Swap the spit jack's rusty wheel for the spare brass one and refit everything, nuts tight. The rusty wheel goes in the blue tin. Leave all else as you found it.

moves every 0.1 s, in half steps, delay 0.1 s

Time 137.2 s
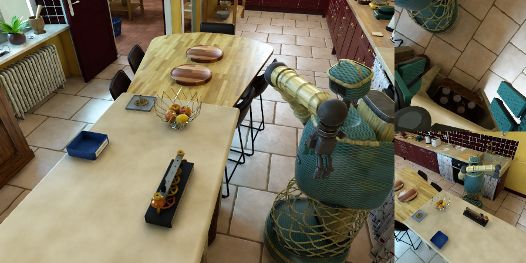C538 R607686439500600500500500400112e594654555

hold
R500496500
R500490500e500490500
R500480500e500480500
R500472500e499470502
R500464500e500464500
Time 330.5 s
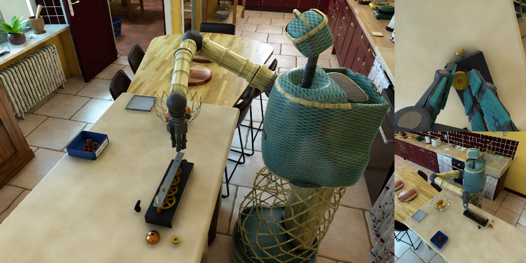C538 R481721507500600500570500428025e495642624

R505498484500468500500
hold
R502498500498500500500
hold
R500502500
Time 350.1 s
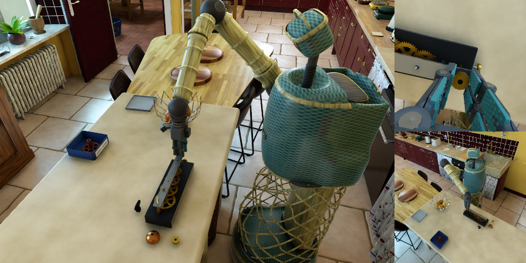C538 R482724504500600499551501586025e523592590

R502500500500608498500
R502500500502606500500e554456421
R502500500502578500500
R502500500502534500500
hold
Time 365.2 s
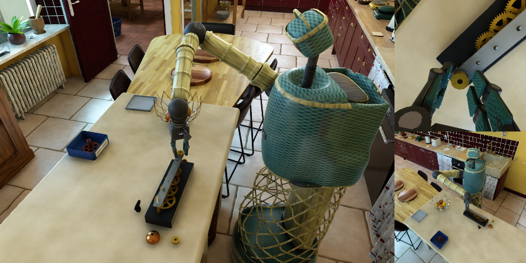C538 R482725504500600500411500454037e498631618

R500500498500398500500
R500500500502398500500
R500500500502398500500
R502500498500398500500
R502500498500396500500
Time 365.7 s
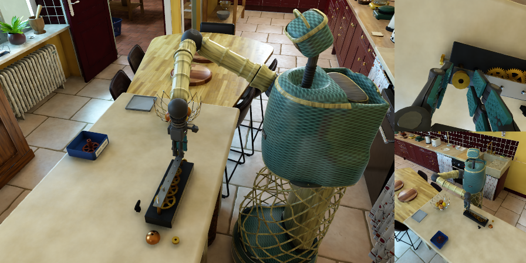C538 R482725504500600500488500401037e495641621

R500500500500396502500
R500500500500422502500
R500500500500462500500
hold
hold
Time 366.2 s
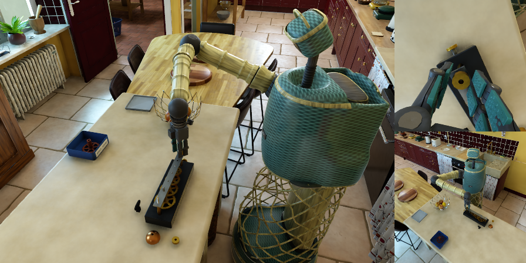C538 R482725504500600500552500415037e494645622

hold
R502500498500508500478
R502500498500522500500
R502500498500554500500
R500500498500586500500
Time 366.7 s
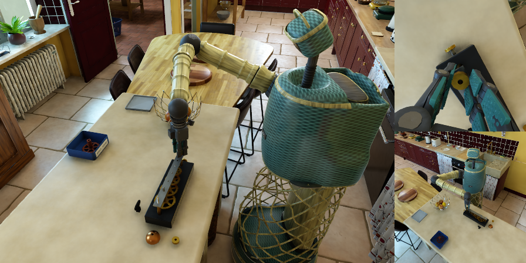C538 R482725504500600500533500406026e494643621

R500500500500600500500
R500500500500602500500
R500500500500602500500
R500500500500604500500
R500500500500604500500
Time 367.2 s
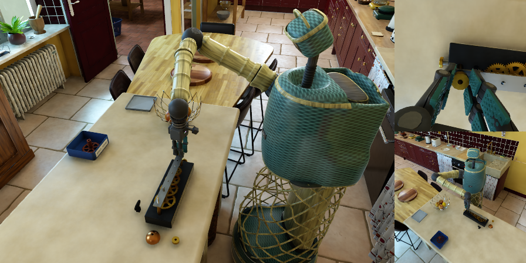C538 R482725504500600500441500419025e497634618

R500500500500604500500
R500500500500604500500
R502500500500602500500
R502500500500602500500
R502500500500602500500
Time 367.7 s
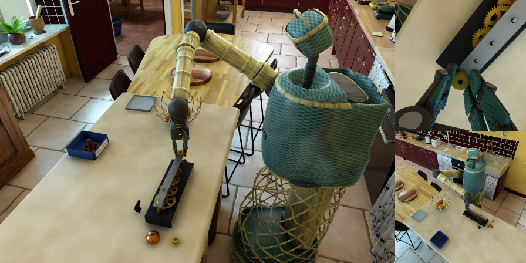C538 R482725504500600500400500505025e502623614

R502500500500604500500
R502500500500604500500
R502500500500602500500
R502500498500602500500
R502500498500602500500
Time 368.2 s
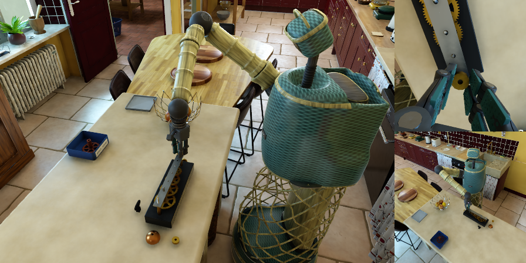C538 R482725504500600500450500586025e508610606

R502500498500604500500
R502500498500602500500
R502500498500602500500
R502500498500604500500
R502500498500602500500e544448439
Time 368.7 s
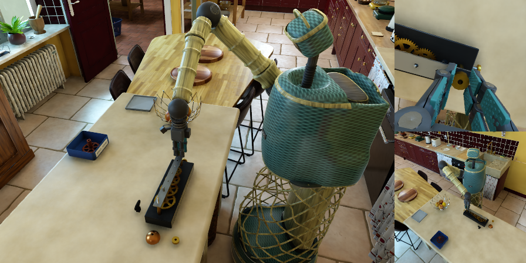C538 R482725504500600500545500589025e518597595

R502500496500602500500
R502500496500598500500
R502498496500562500500
hold
R502498498500506500500
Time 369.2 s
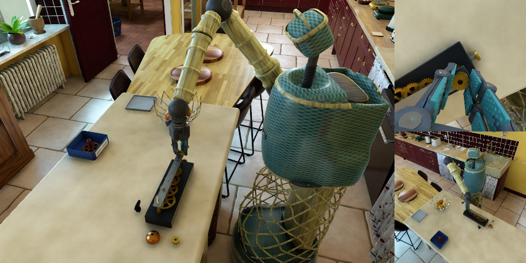C538 R482725504500600500590500545025e526588583

hold
R502498496500504500540
R502498496500502500540
R500498498500502500540
R500500500500500500522
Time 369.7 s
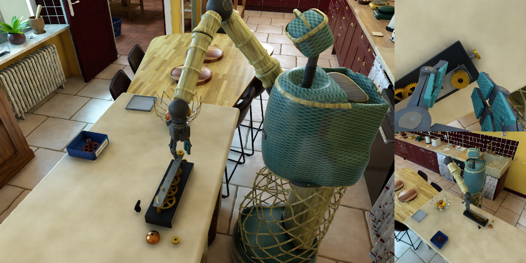C538 R482725503500600500590500543072e527588582

hold
R500500500
R500494500
R500472498
R497448488500492500500
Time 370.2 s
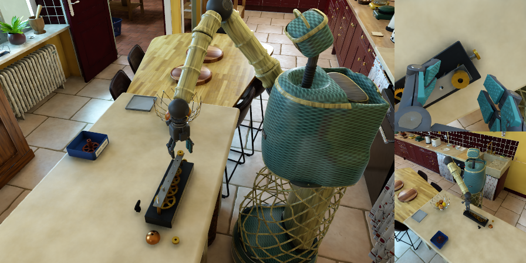C538 R482723503499600500590500543076e528587583

R491444459500468500500
R481460427500444498500
R472482406500430498500
R471498396500424500500
R473502396500420500500e442562446
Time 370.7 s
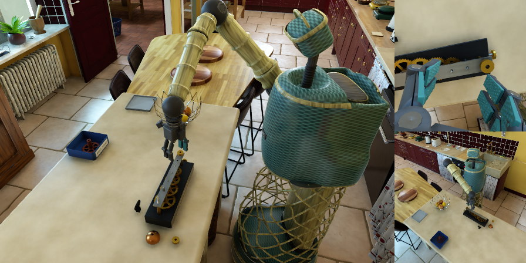C538 R476713484500600500557500582076e518596580

R473502396500420500500
R473504396498420502500
R473506396498420502500
R473504398500422500500
R473504396500422500500
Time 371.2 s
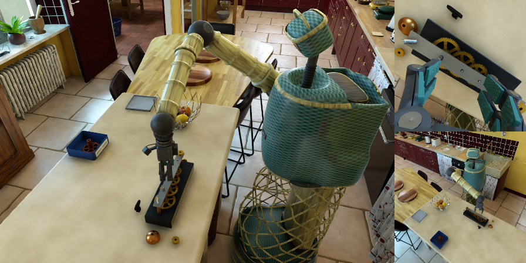C538 R469714456501600501484499599076e504615563

R473504394498422502500
R473504398498422502500
R473508398498420502500
R473518400500422502500
R476538406500430502500e500576408
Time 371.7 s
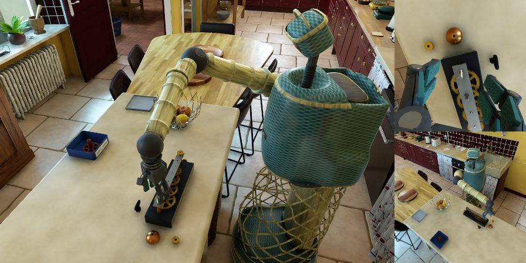C538 R461716427500600501421500561076e499636539

R480560416498438502500e504576416
R484578441498454502500
R490590463500472502500
R495580482500486502500
R500562494
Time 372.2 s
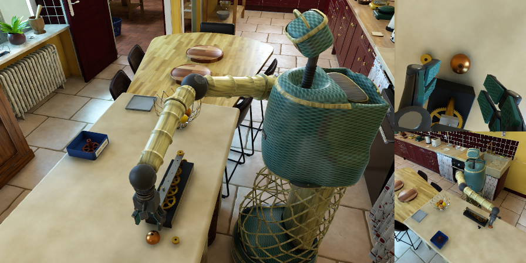C538 R457736413501600501404500527076e499655523

R500532500
R500510502498500500500
R500500500
hold
R502504500
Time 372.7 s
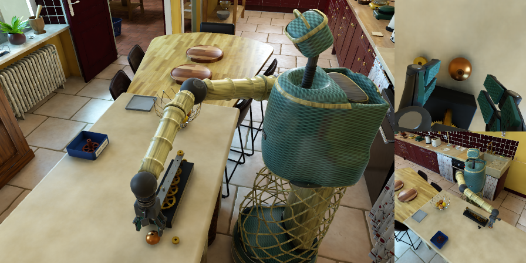C538 R457740413500600500404500527076e498658523

R502524500
R500544502
R500554500
R500552500
R500546500
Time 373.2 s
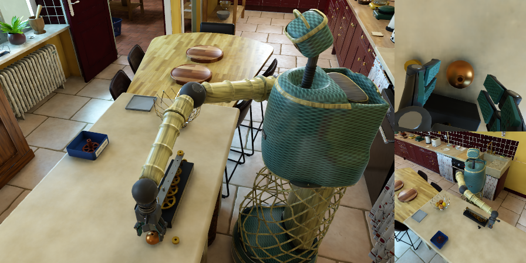C538 R457751413501600500404500527076e497664523

R500536500
R502522500
hold
hold
hold
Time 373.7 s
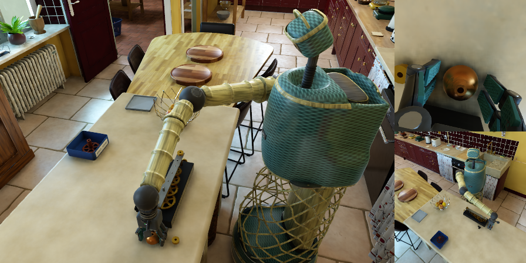C538 R457756413500600500404500527076e496667522

R498500502500500500460
R498500502500500500460
R500500502500500500460
R500498500500500502460
R500498500500500502490
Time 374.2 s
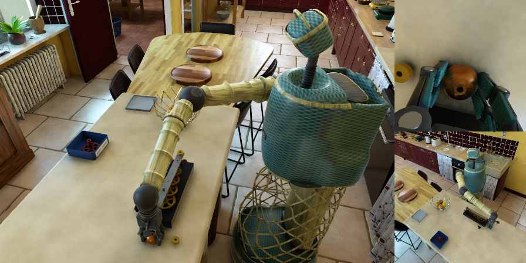C538 R457756413500600500404500527054e496666522

R502500500500500500490
R500494500500500500490
R500470500
R500442500e506464504
R502416502e508450507
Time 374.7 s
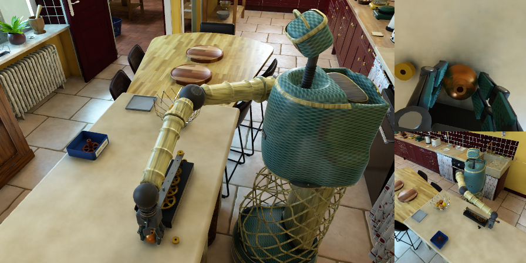C538 R457750413499600500404499527054e497663523

R502400502e509446509
R502396504e509448511
R503396510e509446517
R508404531e504438536
R514414553
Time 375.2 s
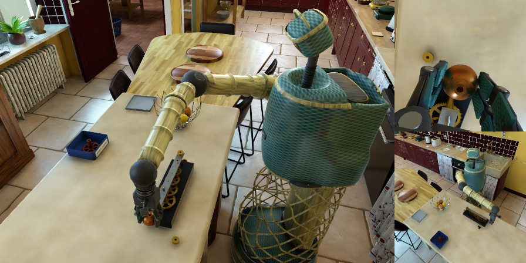C538 R458723417499600500404499527054e499646529

R517430571
R517450579
R516484563
R509512539
R505518516
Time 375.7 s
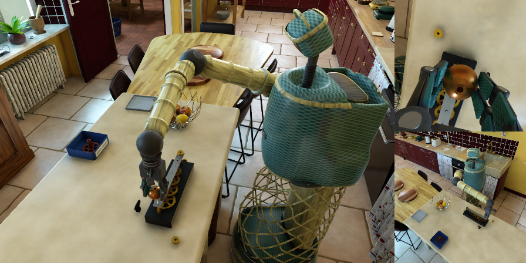C538 R462713433499600500404499527054e496635547

hold
hold
hold
R502508498
R502518498
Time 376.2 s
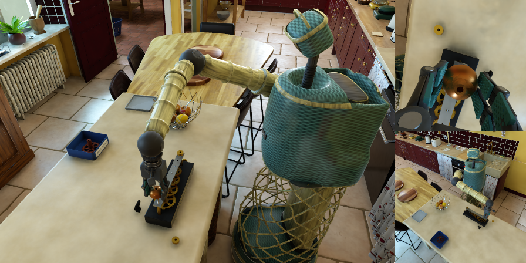C538 R462715434500600500404500527054e496636548

R502520500
R502516500
hold
hold
hold
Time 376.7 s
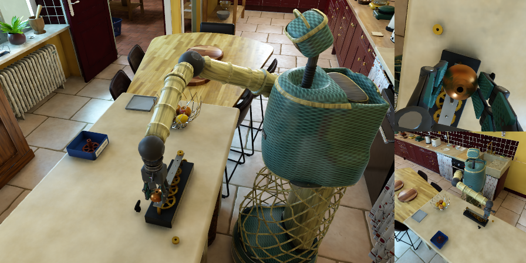C538 R463719434500600500404500527054e495637547

R500520500
R500540500
R500542500
R500528500
R500514502
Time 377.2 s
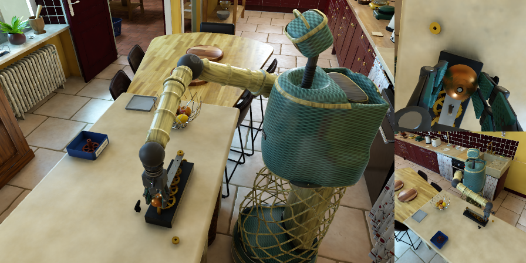C538 R463727434500600500404500527054e494641547

R500502500
hold
hold
R500500500500500500522
hold
hold
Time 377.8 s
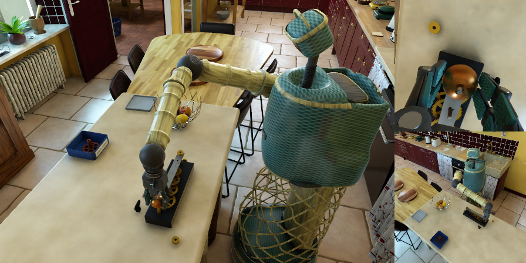C538 R463727434500600500404500527076e494642547

hold
R502484500
R502458500
R504436494500498500500
R511424487500496500500e519464491
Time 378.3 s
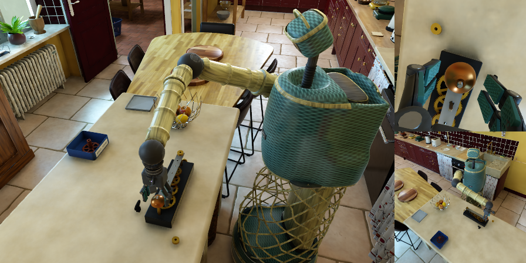C538 R463719433500600500404500526076e495638547

R527444464500490500500
R546486437500484500500
R556530422500480500500
R554556421500480500500
R544572437500484500500
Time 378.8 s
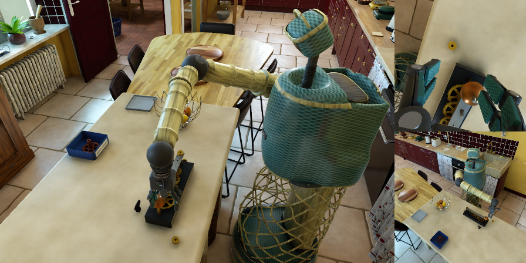C538 R474718417500600500401500512076e500640533

R535586454500488500500
R522586471500492500500
R509574487
R502546496
R502518500
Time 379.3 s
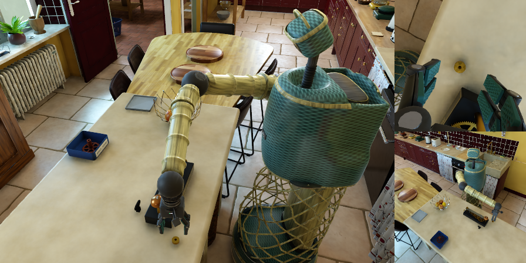C538 R480738410500600501400500506076e499651525

hold
hold
hold
hold
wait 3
R500518502500500500472
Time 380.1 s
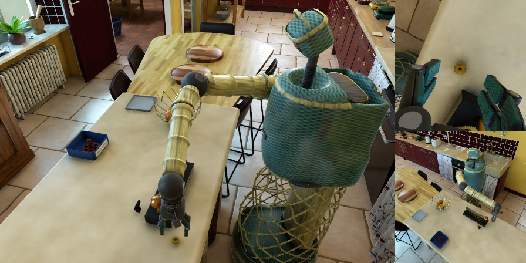C538 R480738410500600500400500506076e499651525

R500540500e498514496
R500556500e499520492
R500560498
R500554500
R500538500498500500500
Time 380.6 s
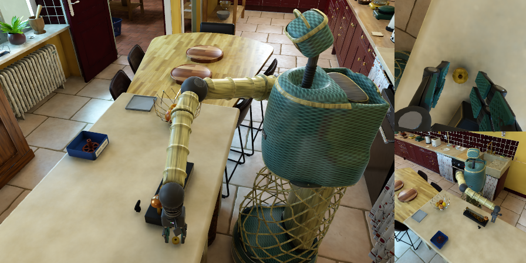C538 R480752410500600500400500506048e498657523

R500518500
hold
R500498500
hold
R500500500500500500460
R500500500500500500460
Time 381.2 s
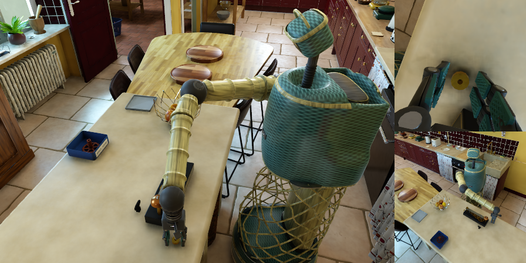C538 R480755410500600500400500505048e498659523

R502500500500500500460
R502500500500500500468
hold
hold
R500494500
R500472500
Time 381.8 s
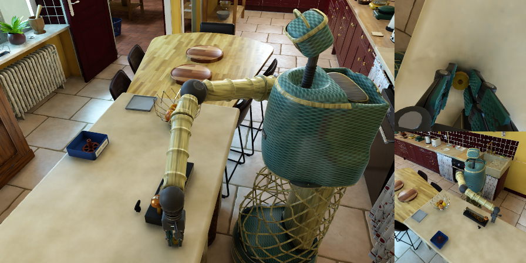C538 R480755410500600500400500505025e498659523

R500444500
R500418502500498500500
R500402502500494500500
R497396508502482500500
R493400514502464500500
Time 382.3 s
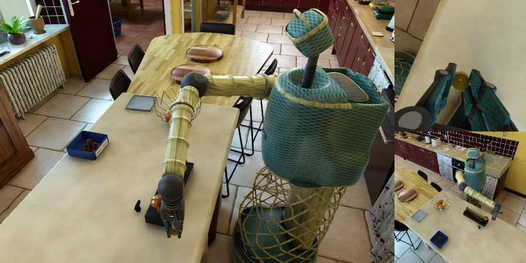C538 R480735410500600499400500502025e499648526

R485416521500440500500
R478436527500418500500e490488533
R478462531500408500500
R478480531502406500500
R478488531502406500500
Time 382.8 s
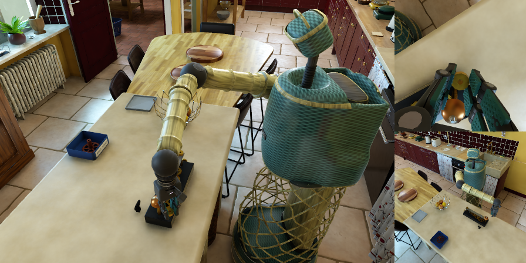C538 R475717417500600499422499438025e496646536

R478490531500408500500
R478492533500408500500
R478490531500406500500
R478492531502406502500
R480492531502406502500
